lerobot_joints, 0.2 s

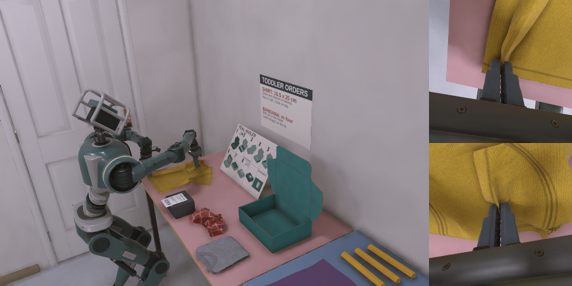R joints 89 -9 -96 44 -92 82 -125, 570 64 32, 11 -1 -99, 3 100 -1, 4. L joints 73 48 -81 138 80 -96 88, 289 150 28, 0 0 -100, -1 -100 0, 4. Torso joints 295. Base. Camera -291 -1728 1055, 44 80 -41, 85 -51 -8
{"right_j1.pos": 89.0, "right_j2.pos": -9.1, "right_j3.pos": -96.0, "right_j4.pos": 44.2, "right_j5.pos": -91.8, "right_j6.pos": 82.2, "right_j7.pos": -124.7, "right_grip.pos": 3, "left_j1.pos": 72.9, "left_j2.pos": 48.5, "left_j3.pos": -80.5, "left_j4.pos": 138.3, "left_j5.pos": 80.2, "left_j6.pos": -96.1, "left_j7.pos": 87.6, "left_grip.pos": 4, "t1.pos": 294.6, "forward.pos": 0.0, "left.pos": 0.0, "turn_left.pos": 0.0}

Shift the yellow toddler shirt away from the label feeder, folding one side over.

{"right_j1.pos": 89.1, "right_j2.pos": -8.2, "right_j3.pos": -96.0, "right_j4.pos": 45.5, "right_j5.pos": -92.0, "right_j6.pos": 82.0, "right_j7.pos": -124.2, "right_grip.pos": 17, "left_j1.pos": 72.9, "left_j2.pos": 47.7, "left_j3.pos": -80.9, "left_j4.pos": 138.4, "left_j5.pos": 79.5, "left_j6.pos": -96.5, "left_j7.pos": 88.4, "left_grip.pos": 7, "t1.pos": 294.6, "forward.pos": -0.1, "left.pos": 0.1, "turn_left.pos": 0.0}
